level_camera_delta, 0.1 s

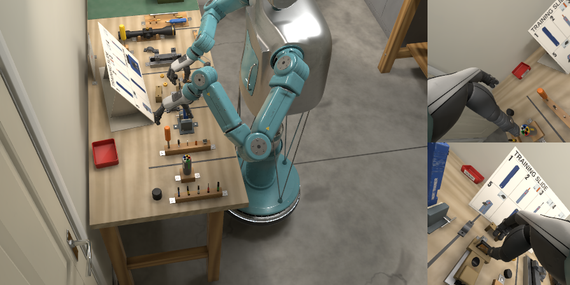R -123 1449 1493, -5 100 -1, -98 -5 -18, 27, tips 15 26 124, 24 68 125, 6 68 125. L -114 1242 1092, 0 100 0, 99 0 17, 96, tips 15 12 123, 21 -106 124, 4 -106 125. Base. Camera 2375, 2 78 62, 100 -2 0

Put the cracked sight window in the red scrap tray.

R501523500500500500490t500505500i500495500m500496500 L500500500
